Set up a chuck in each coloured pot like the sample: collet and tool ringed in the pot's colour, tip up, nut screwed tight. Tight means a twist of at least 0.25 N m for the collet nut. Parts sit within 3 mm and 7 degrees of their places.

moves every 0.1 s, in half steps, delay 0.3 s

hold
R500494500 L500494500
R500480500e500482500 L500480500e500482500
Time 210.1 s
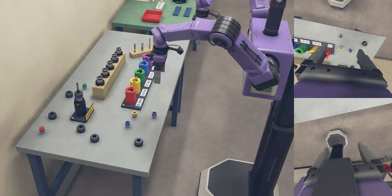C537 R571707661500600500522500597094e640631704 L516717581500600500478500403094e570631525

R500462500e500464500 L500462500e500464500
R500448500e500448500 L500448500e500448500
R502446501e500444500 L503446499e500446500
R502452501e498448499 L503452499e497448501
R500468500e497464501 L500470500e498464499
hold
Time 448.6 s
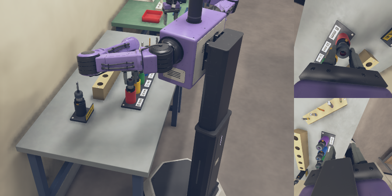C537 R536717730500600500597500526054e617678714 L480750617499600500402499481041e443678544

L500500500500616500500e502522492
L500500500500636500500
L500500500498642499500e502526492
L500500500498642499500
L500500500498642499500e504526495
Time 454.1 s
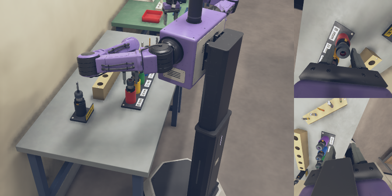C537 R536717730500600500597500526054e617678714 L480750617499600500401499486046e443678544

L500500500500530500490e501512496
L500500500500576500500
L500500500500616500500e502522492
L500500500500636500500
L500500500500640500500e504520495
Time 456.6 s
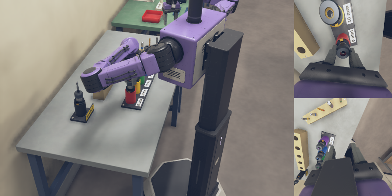C537 R536718730500600500597500526054e617678714 L480750617500600500572500431040e447695540

L500500500500500500514
L500500500500500500510
hold
hold
L500500500502490501500
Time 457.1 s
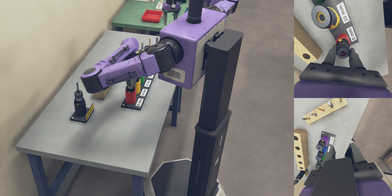C537 R536717730500600500597500526054e617678714 L480750617500600500563500423053e447696540

L500500500502450501500e500496500
L500500500500404500500
L500500500500372500500e494482505
L500500500500362500500e494482505
L500498500500360500500
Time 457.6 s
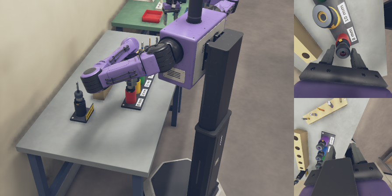C537 R536717730500600500597500526054e617678714 L480750617500600501569500428050e446695540

L501500498500360500500e495484503
L500500500500358500500
L500500500500358500500e495486503
L500498500500360500500
L501500498500360500500e497486503
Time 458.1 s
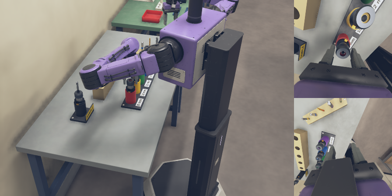C537 R536717730500600500597500526054e617677714 L480750617500600500598500517050e445691540

L500500500500360500500
L500500500500358500500e496484505
L500500500500360500500
L500500500500360500500e496482505
L500500500500360500500
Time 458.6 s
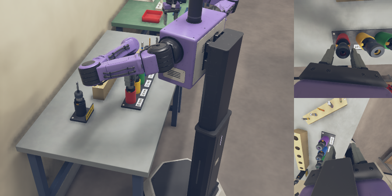C537 R536717730500600500597500526054e617677714 L480750617500600500535500594050e444688541

L500500500500358500500e496480505
L500500500500358500500e496482505
L501498498500360500500
L500498500500360500500e497482503
L500498500500370500500
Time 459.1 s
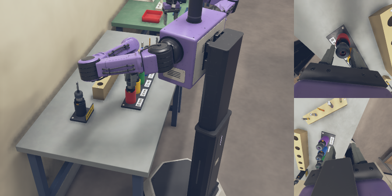C537 R536717730500600500597500526054e617677714 L480750617500600500436500577050e443683543

L500500500500404500500
L500500500500444500460e499494502
L501500498500478500460
L500500500500492500460
L500500500500498500490
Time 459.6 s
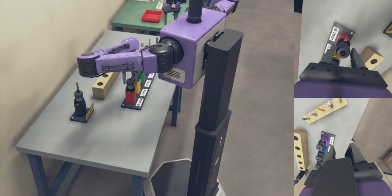C537 R536717730500600500597500526054e617677714 L480750617500600500400500491050e443679544

L500500500500510500490
L500500500500552500490
L500500500500598500500e502516494
L500500500500630500500
L500500500500640500500e504528493
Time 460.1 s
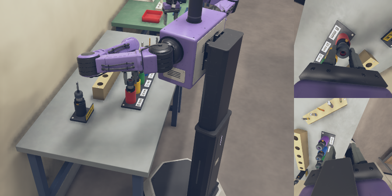C537 R536717730500600500597500526054e617677714 L480750617500600500402500481040e443679544

L500500500500642500500
L500500500500642500500e504524493
L500500500500642500500
L500500500500642500500e504522493
L500500500500642500500
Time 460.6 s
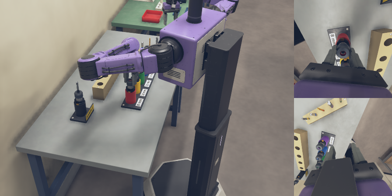C537 R536717730500600500597500526054e617678714 L480750617499600500421500562040e443683543

L500500500500644500500e506524495
L500500500499644502500
L500500500499644502500e506524495
L500500500499642502500
L500500500498642499500e507524498
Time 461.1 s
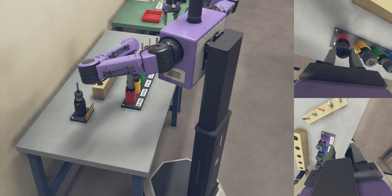C537 R536717730500600500597500526054e617678714 L480750617500600501515499599040e444686541

L500500500498642499500
L500500500500642500500e507522498
L499500502502642501500
L499500502502642501500e508524496
L499500502499644502500
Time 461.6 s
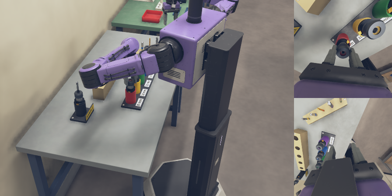C537 R536717730500600500597500526054e617677714 L480750617500600500593500536040e445691540

L499500502499632502500e507522498
L500500500500592500500
hold
L502500501
L502500501500502500500
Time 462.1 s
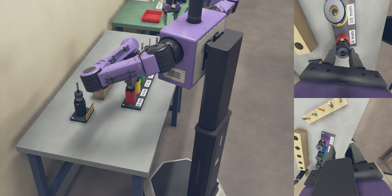C537 R536717730500600500597500526054e617678714 L480751617500600500578500437040e446695540

hold
L502500501500500500514
hold
hold
hold
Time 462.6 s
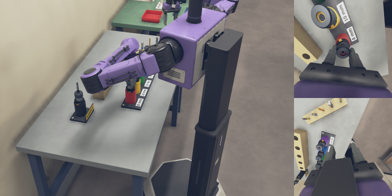C537 R536717730500600500597500526054e617678714 L480751617500600500564500423040e447696540

R499498504 L498494499
R496498526500496500500 L498470499
R494504555500488500503 L493444502502496501500
R489528591500476500500 L469426511500480500500e486454504
R487554617500464500481 L439424515500460500500e489452496
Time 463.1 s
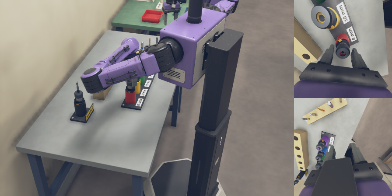C537 R536717731500600500597500526054e617678714 L480750617500600500564500423054e447696540

R485580631500454500500 L411424489498436499500
R485596631502448501479 L395426453500420500500
R486606619504448501500 L389434418500406500500
R488608601504452501500 L391442399500396500500e528448377
R493596571503462503500 L397452387500390500500e541460379
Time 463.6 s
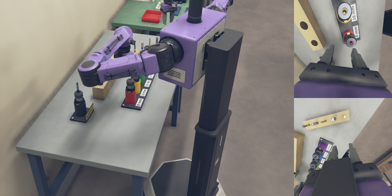C537 R533727752501600498589500547035e611669717 L470735617500600500581500441054e444687539

R495578544503474503500 L400458381500386500500
R497550522 L407464375498384499500
L413466369498384499500
L419470362498388499500
L425472357498394499500
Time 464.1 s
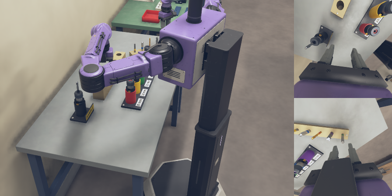C537 R531747769500600499571500570035e595663722 L447723596500600501599500515054e450675514

L429478357498402499500
R500502500 L435484363498414499500
L449496386498434499500
L466504414497456501500
L482508450497476501500
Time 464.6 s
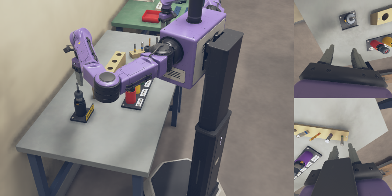C537 R531749769500600500571500571035e593663722 L430717566500600501558499581054e466671493

L493506477
hold
hold
hold
R496524501500500500503
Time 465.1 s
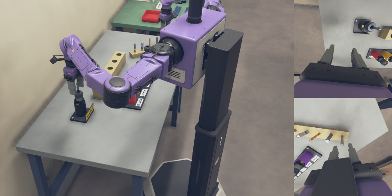C537 R531749769500600500571500571035e593663722 L424717552500600501535500594054e475671486

R494552500500500500494
R493586502
R496598501
R497586501e462530507
R500562500e478526504
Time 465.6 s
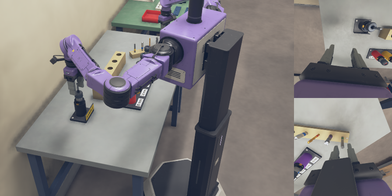C537 R530754769500600500571500571029e591664723 L424717552499600500535500594054e475671486

R500534500
R501518498502500501503
hold
R500502500500500500495
hold
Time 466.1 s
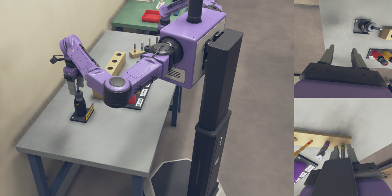C537 R530769770500600500571500571030e584669724 L424717552499600500535500594054e475671486

R499500502500500500474
R500500500
hold
hold
R500496500
